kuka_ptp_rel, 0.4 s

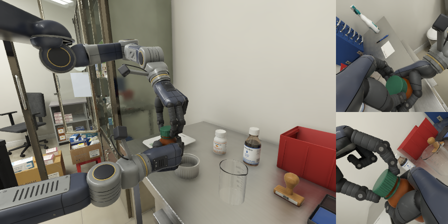R joints 3 19 -44 73 116 -16 -13, 502 178 137, -3 100 0, 100 3 1, 0, tips 15 33 120, 22 51 124, 5 44 120, -12 47 120, -28 58 108. L joints 52 99 -100 102 93 -41 6, 500 133 185, 0 0 -100, -71 70 0, 33, tips 25 -22 124, 21 -72 125, 6 -69 124, -10 -43 56, -22 -42 51. Torso joints 686. Camera 592 -276 344, -21 95 -25, 98 21 -3

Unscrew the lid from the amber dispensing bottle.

R: PTP_REL {A1 -11.79, A2 -4.17, A3 12.31, A4 2.33, A5 6.53, A6 9.08, A7 -11.53}
R: SET_thumb({thumb_x -0.2, thumb_y -1.3, thumb_z 0.2})
R: SET_ring({ring_x 0.6, ring_y -0.8, ring_z -0.9})
R: SET_little({little_x 1.0, little_y 0.0, little_z -0.6})
L: PTP_REL {A1 -5.26, A2 -1.67, A3 1.99, A4 7.26, A5 -29.54, A6 -17.62, A7 53.11}
L: GRIP(18.9)
L: SET_thumb({thumb_x -2.8, thumb_y 0.0, thumb_z 0.1})
L: SET_middle({middle_x 0.1, middle_y -1.0, middle_z 0.9})
